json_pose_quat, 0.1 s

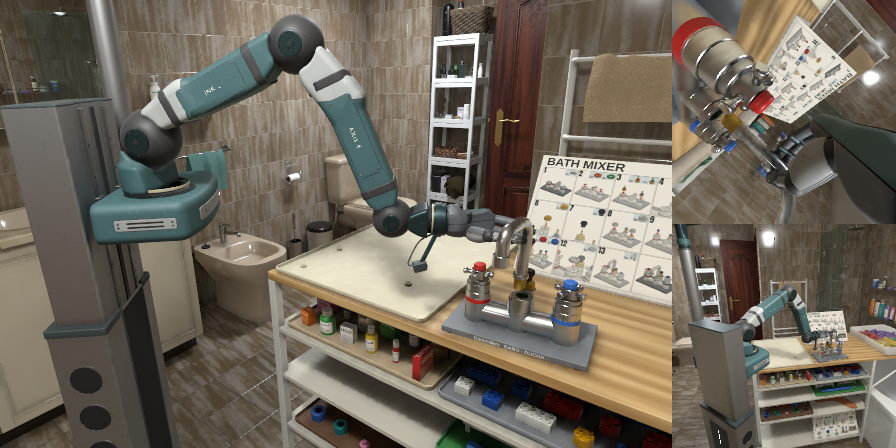R 736 -200 1075, 63 -77 -1, 77 63 -2, 15, tips 17 31 124, 25 61 126, 7 61 125. Base. Camera 358 -923 1359, 6 95 -31, 100 -8 -4
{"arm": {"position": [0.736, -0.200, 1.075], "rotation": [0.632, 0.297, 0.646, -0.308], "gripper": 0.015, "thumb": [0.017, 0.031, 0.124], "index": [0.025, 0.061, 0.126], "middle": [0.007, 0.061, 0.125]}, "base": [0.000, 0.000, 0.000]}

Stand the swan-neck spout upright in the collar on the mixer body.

{"arm": {"position": [0.736, -0.202, 1.073], "rotation": [0.640, 0.294, 0.638, -0.311], "gripper": 0.001, "thumb": [0.018, 0.059, 0.113], "index": [0.021, 0.043, 0.119], "middle": [0.006, 0.051, 0.121]}}
